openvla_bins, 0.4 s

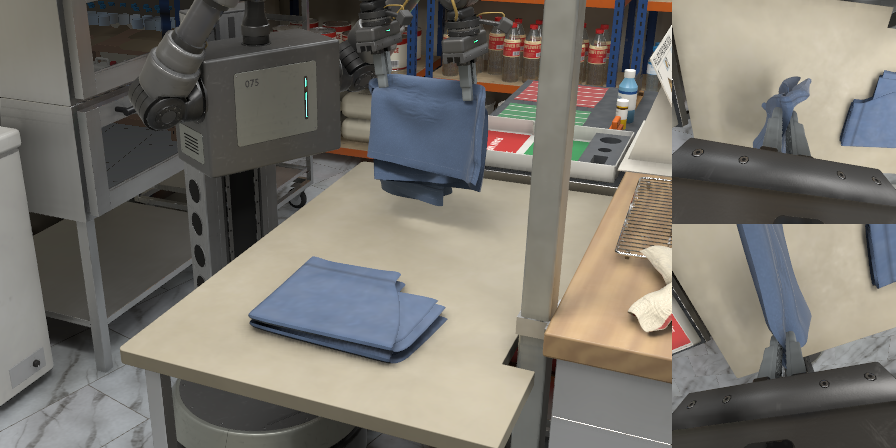R 106 -308 1948, 16 94 30, -55 34 -76, 7. L 273 -265 1847, 14 94 32, -55 34 -76, 7. Base. Camera 1628, -1 -92 -40

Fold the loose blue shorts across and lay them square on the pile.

128 128 128 128 128 128 11 128 128 128 128 128 128 11 125 128 128
